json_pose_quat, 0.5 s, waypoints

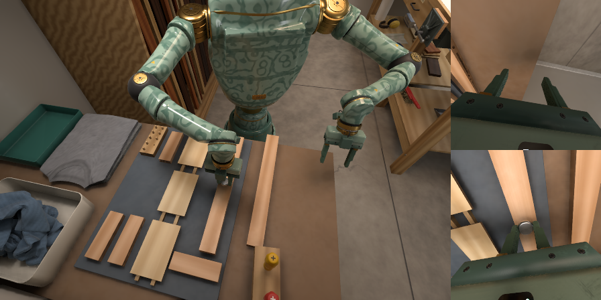R 525 -179 869, 1 0 -100, 33 94 0, 29. L 497 208 893, 34 -11 -93, 32 95 0, 70. Base. Camera 913 -185 1569, -60 2 -80, 8 100 -3
{"right": {"position": [0.525, -0.179, 0.869], "rotation": [0.006, 0.166, 0.986, 0.000], "gripper": 0.029}, "left": {"position": [0.497, 0.208, 0.893], "rotation": [0.180, 0.162, 0.970, -0.029], "gripper": 0.070}, "base": [0.000, 0.000, 0.000]}

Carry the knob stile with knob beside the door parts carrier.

{"right": {"position": [0.525, -0.179, 0.864], "rotation": [0.005, 0.170, 0.985, -0.001], "gripper": 0.000}, "left": {"rotation": [0.173, 0.165, 0.970, -0.029]}, "base": [0.000, 0.000, 0.001]}
